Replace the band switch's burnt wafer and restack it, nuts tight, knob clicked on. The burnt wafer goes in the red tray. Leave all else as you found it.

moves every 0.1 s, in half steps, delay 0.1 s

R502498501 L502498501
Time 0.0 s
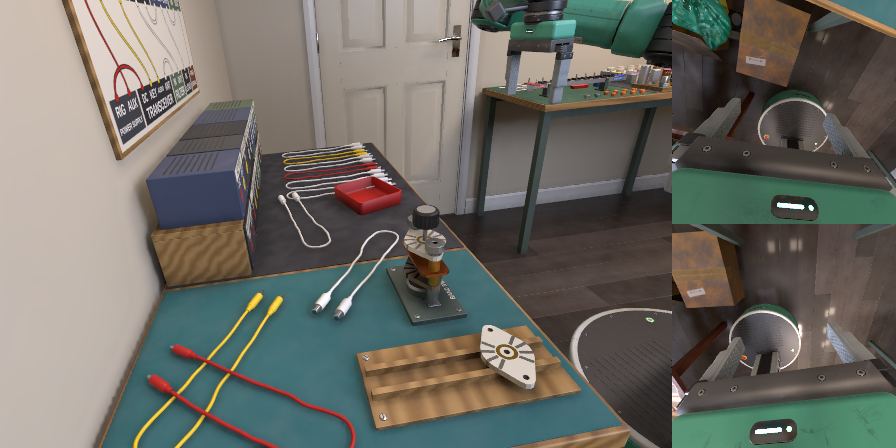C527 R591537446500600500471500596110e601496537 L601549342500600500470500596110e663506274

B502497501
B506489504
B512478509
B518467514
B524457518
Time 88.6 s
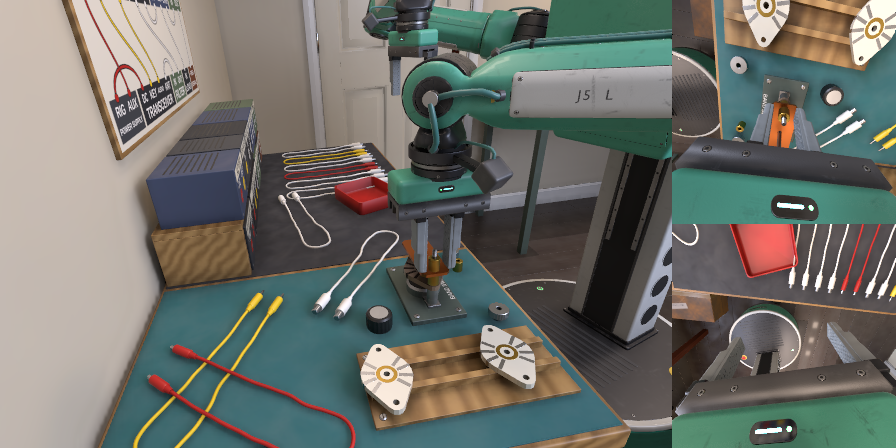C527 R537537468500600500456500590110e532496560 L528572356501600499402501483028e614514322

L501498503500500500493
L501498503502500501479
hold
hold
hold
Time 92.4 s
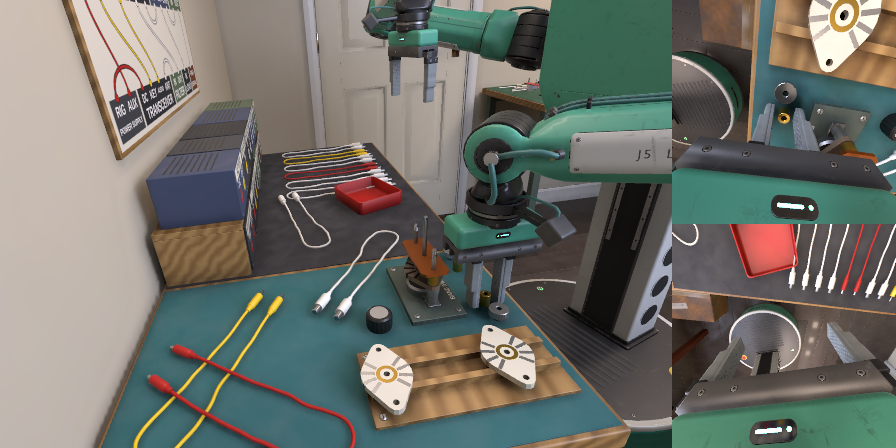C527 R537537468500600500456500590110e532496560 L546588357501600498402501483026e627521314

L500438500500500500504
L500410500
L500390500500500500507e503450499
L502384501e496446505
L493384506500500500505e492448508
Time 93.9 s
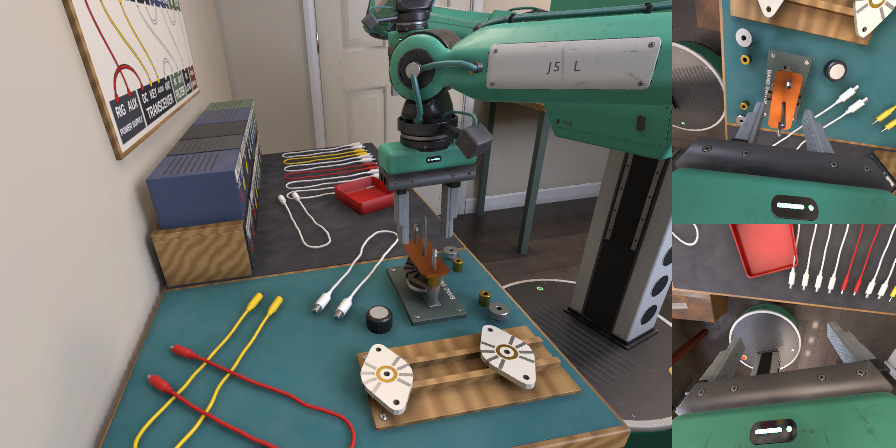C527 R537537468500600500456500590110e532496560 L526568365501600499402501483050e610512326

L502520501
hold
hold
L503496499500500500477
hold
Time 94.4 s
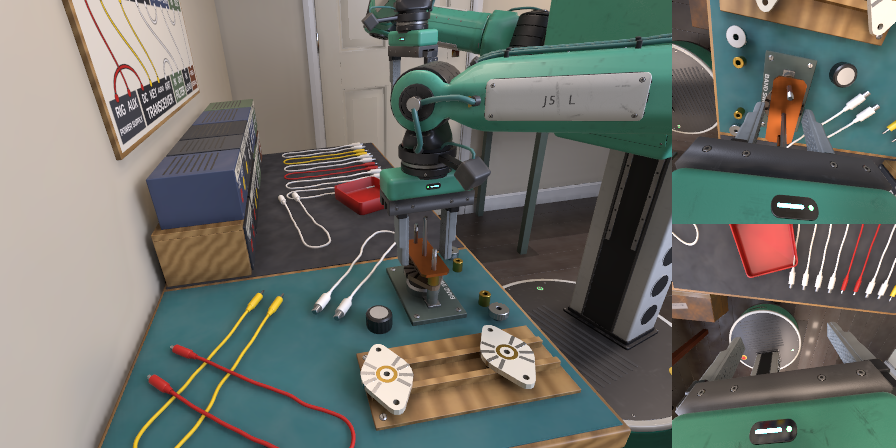C527 R537537468500600500456500590110e532496560 L526574365501600499402501483050e610515326

hold
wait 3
L502492501
L502476501
L502454501
L502424501
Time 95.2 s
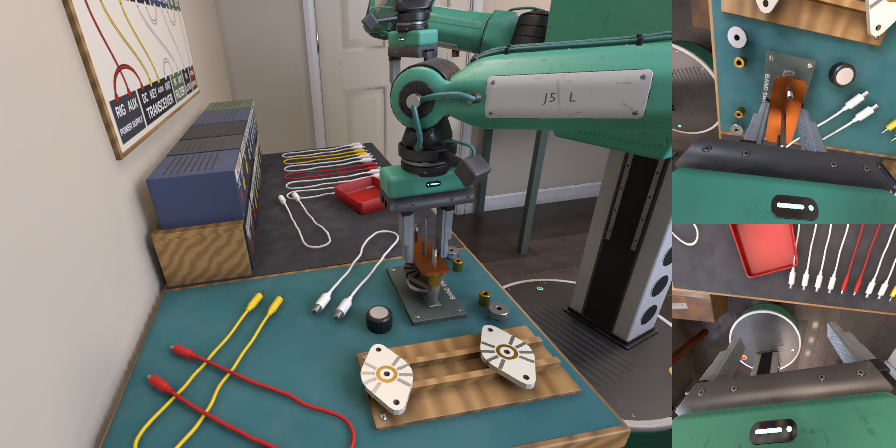C527 R537537468500600500456500590110e532496560 L526573365501600499402501483038e610514326

L502398501e497448507
L501386498
L501396492
L503452462
L502512429
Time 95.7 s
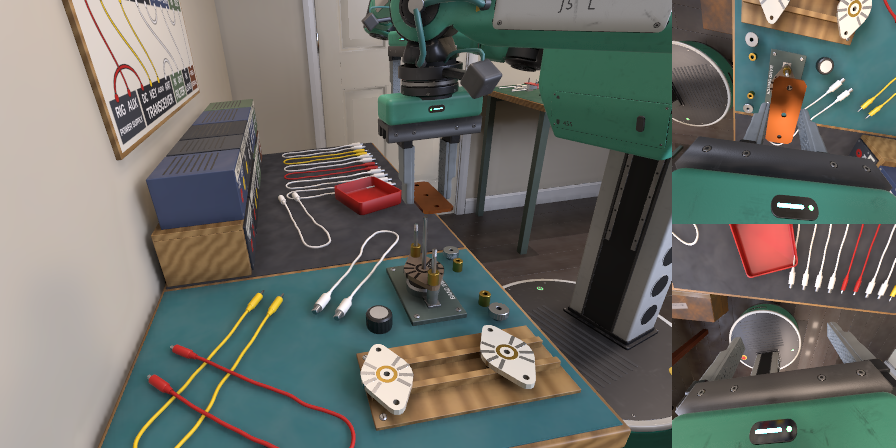C527 R537537468500600500456500590110e532497560 L526549364501600499402501483038e610503327

L504558415
L504570415e522532479
L504574419
L504574419
L503576421
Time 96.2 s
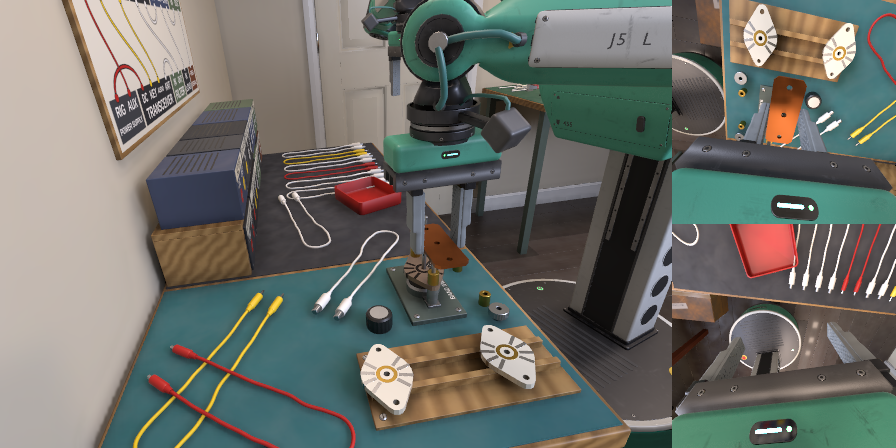C527 R537537468500600500456500590110e532497560 L526560345501600499402501483038e616509321

L502576423499500502500
L502574438
L503574456e500532500
L502554479
L502530494
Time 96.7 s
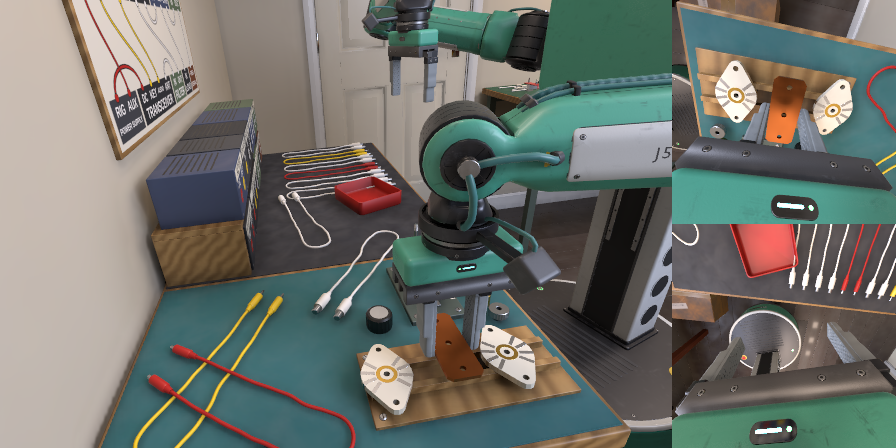C527 R537537468500600500456500590110e532496560 L527581327501600499402501483038e619519319

L502512501
hold
hold
hold
L502500501500500500510
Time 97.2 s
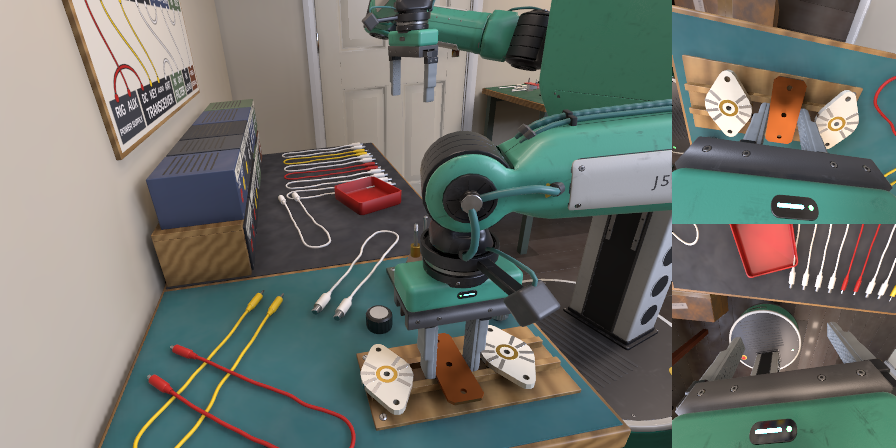C527 R537537468500600500456500590110e532496560 L527585326501600499402500483038e619520319

hold
hold
hold
L502488501
L502466501
L501436507500500500496
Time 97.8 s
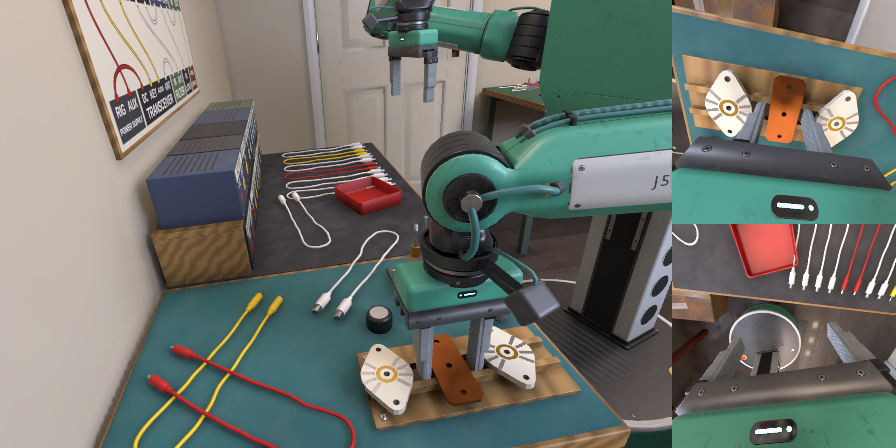C527 R537537468500600500456500590110e532496560 L527585326501600498402500483048e619520319

L502406516
L500396535500500500495e488450508
L498404560
L497428584500500500496
L498454603
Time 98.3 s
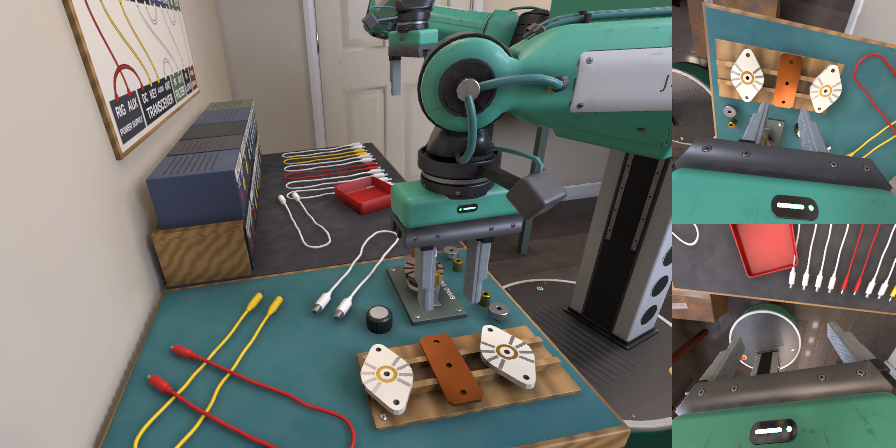C527 R537537468500600500456500590110e532496560 L526564333500600498402500483040e618510320

L499476610501500498497
L498490617e461490531
L497502614500500500496
L498512612
L501540590
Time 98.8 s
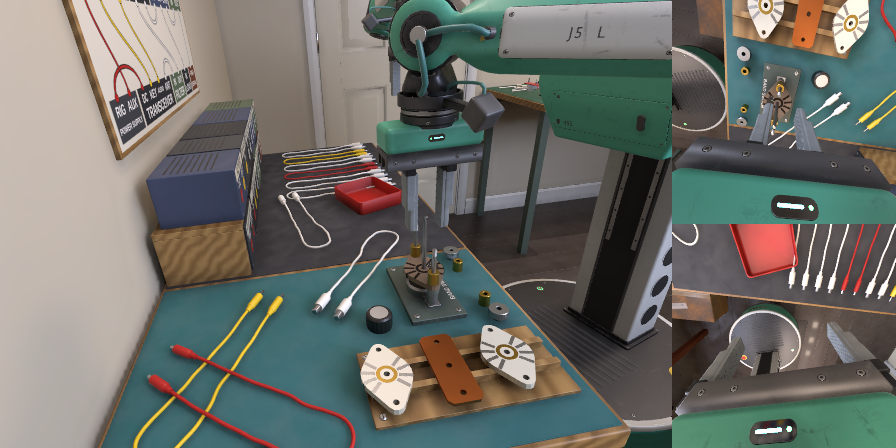C527 R537537468500600500456500590110e532496560 L525558361501600498402501483029e611507326

L501578548
L504592517e491544505
L504578502
L503544499
L503518499
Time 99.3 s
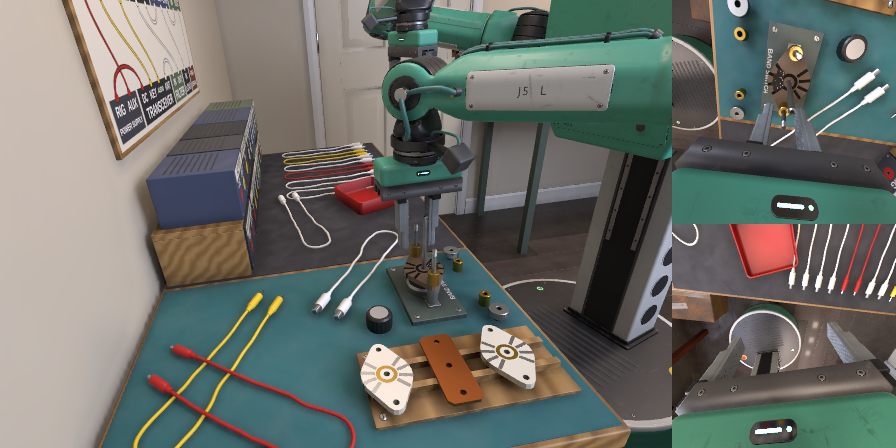C527 R537537468500600500456500590110e532496560 L525575374501600498402501483029e606515329

hold
hold
hold
L502498501502500501492
L502498501502500501479
hold
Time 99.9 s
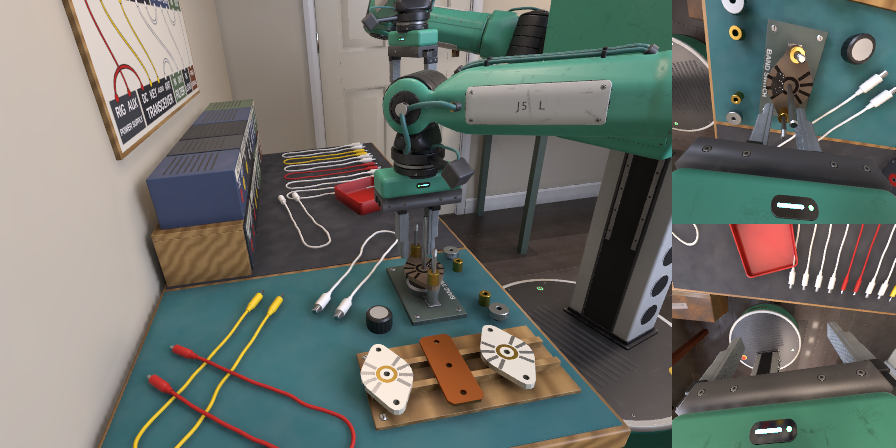C527 R537537468500600500456500590110e532496560 L525577374501600499402500483021e606516329

hold
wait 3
L502492501
L502476501
L502454501
L502426501
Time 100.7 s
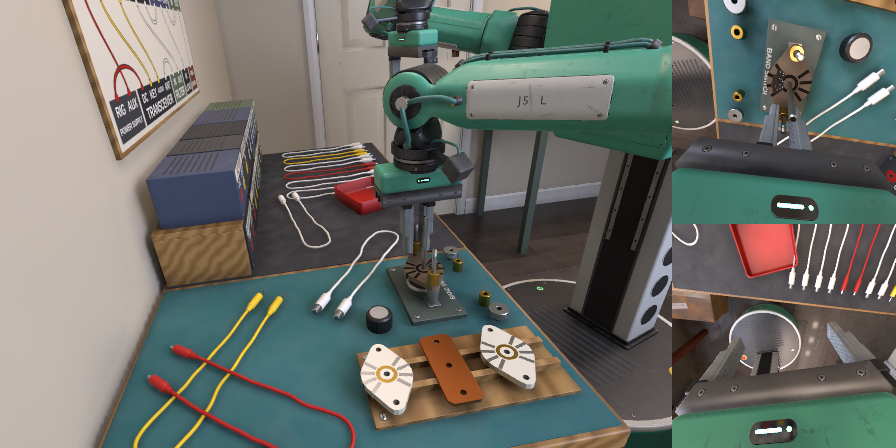C527 R537537468500600500456500590110e532496560 L525574374501600499402500483014e606516329

L502400501e498450506
L506388500e497444507
L515390500e503448503
L547420496e527464481
L579454492
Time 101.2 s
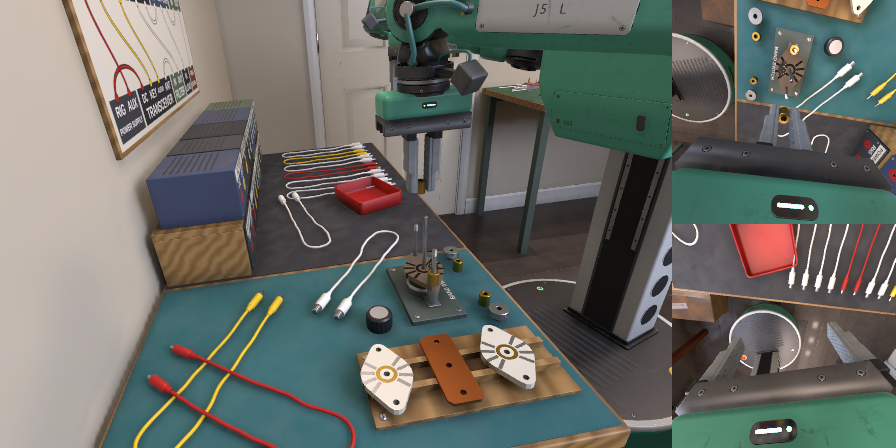C527 R537537469500600500456500590110e532496560 L527549374500600499402500483014e607504329

L589506490
L576552489
L544588493
L517602496e507550490
L504610500e496550498
